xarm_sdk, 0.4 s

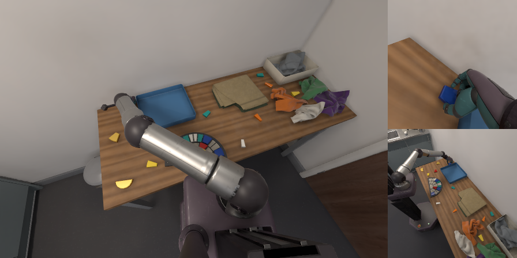R 620 507 20, 0 0 -100, 95 30 0, 28, tips 15 17 124, 15 76 125, 6 43 74, -10 40 66, -21 39 60. Base. Camera 9 152 803, 49 -4 -87, -7 -100 0
arm.set_servo_cartesian([619.8, 506.7, 19.6, -180.0, 0.0, 107.3])
arm.set_gripper_position(245)
arm.move_thumb(15.2, 17.3, 124.5)
arm.move_index(15.4, 76.5, 125.3)
arm.move_middle(6.3, 43.5, 74.0)
arm.move_ring(-9.9, 40.0, 65.9)
arm.move_little(-21.1, 38.7, 59.5)
base.move(0.0, 0.0, 0.0)

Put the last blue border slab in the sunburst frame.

arm.set_servo_cartesian([619.4, 506.8, 16.7, -180.0, -0.1, 107.3])
arm.set_gripper_position(102)
arm.move_thumb(15.2, 22.9, 123.5)
arm.move_index(15.3, 71.1, 124.4)
arm.move_middle(6.2, 43.5, 73.6)
arm.move_ring(-10.0, 40.0, 65.5)
arm.move_little(-20.8, 38.6, 59.5)
